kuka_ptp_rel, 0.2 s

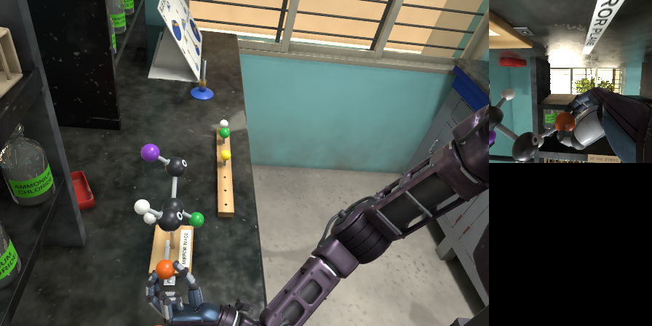R joints 22 8 -60 60 -90 -72 -14, 538 -103 150, 53 -59 61, 85 35 -40, 26, tips 13 19 104, 20 58 105, 5 57 105, -8 36 47, -18 35 43. Torso joints 872. Base. Camera 466 238 727, -6 -75 -66, -99 -4 13

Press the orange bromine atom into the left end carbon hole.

PTP_REL {A1 -0.21, A2 0.89, A3 0.04, A4 0.87, A5 0.04, A6 0.22, A7 -0.55}
GRIP(11.5)
SET_thumb({thumb_x 0.0, thumb_y 1.4, thumb_z -0.2})
